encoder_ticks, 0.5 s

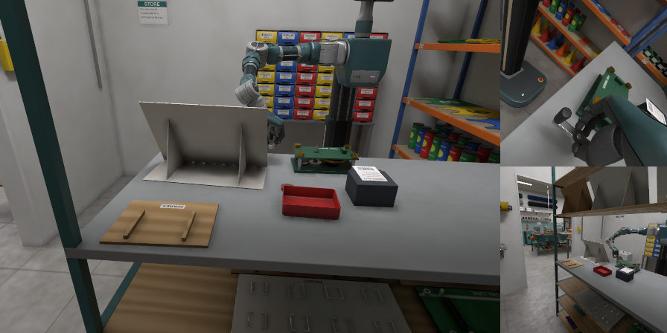R joints 90 82 -113 77 -47 77 70, 404 -451 85, 1 0 -100, -4 100 0, 15, tips 15 30 125, 24 62 125, 7 59 125, -9 40 58, -21 41 53. Torso joints 759. Base. Camera 1533 -607 455, -92 6 -39, 5 100 2
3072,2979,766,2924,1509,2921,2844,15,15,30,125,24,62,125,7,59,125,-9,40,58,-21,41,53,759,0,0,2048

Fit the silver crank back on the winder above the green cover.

3117,2971,817,3029,1471,2918,2999,0,17,46,120,23,55,123,6,52,122,-10,43,56,-21,42,51,759,0,0,2048
